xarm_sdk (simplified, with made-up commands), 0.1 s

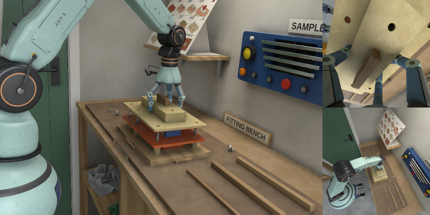R 483 149 150, -1 0 -100, 100 1 -1, 70, tips 0 -62 146, 20 25 143, -25 24 144. Base. Camera -19 -826 475, 42 86 -29, 90 -43 6
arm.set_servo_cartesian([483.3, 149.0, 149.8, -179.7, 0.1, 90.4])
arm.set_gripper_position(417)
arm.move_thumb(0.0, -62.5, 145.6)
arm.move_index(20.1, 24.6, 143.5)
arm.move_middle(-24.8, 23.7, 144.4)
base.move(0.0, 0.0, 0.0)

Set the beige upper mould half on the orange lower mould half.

arm.set_servo_cartesian([480.8, 151.0, 147.5, -179.6, 0.1, 91.3])
arm.set_gripper_position(329)
arm.move_thumb(0.0, -7.0, 131.2)
arm.move_index(10.1, -15.0, 128.4)
arm.move_middle(-11.8, -12.1, 130.3)
